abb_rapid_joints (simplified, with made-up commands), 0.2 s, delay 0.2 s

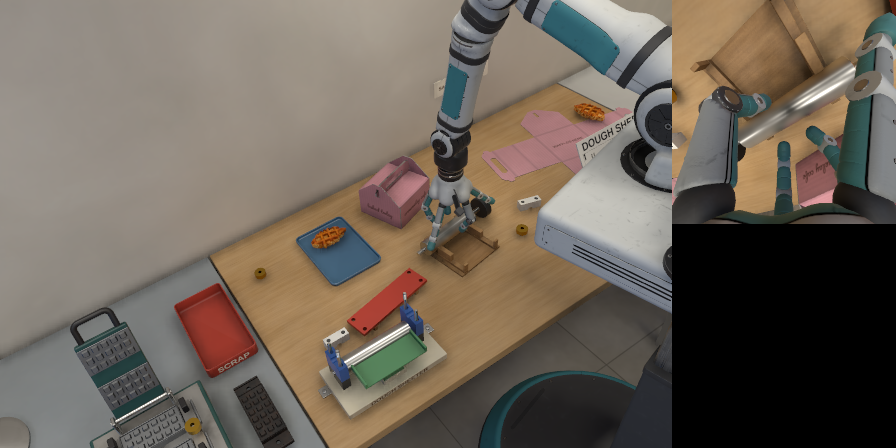R joints 3 62 107 -1 12 3, 506 -21 824, -1 0 -100, 100 -8 -1, 58, tips 0 -37 147, 109 -36 133, 22 30 147, -22 30 147, -112 -36 130. Torso joints 865. Base. Camera -137 824 1846, 58 -44 -69, -69 -71 -13
MoveAbsJ [2.6,61.7,107.0,-0.7,11.6,2.9], v10, fine, tool0;
g_MoveTo 58.2;
Set_thumb [0.0,-37.3,146.7];
Set_index [108.6,-35.6,133.0];
Set_middle [21.9,29.8,146.5];
Set_ring [-21.8,29.9,146.5];
Set_little [-111.5,-36.3,130.4];
Set_torso [865.5];
Set_base [0.0,0.0,0.0];

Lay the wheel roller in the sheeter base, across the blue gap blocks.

MoveAbsJ [2.5,65.3,104.7,-0.9,10.2,3.3], v80, fine, tool0;
g_MoveTo 57.8;
Set_thumb [0.0,-36.6,146.6];
Set_index [112.0,-36.8,129.5];
Set_middle [21.5,29.2,146.5];
Set_ring [-21.5,29.3,146.5];
Set_little [-112.8,-36.9,129.1];
Set_base [0.0,0.1,0.0];
